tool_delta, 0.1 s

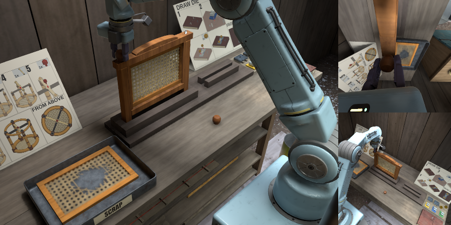R -131 473 853, -1 100 -1, 84 0 -54, 28. Base. Camera 779, 0 63 78, 100 0 0

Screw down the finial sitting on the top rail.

R494498500500501552473 B500500500
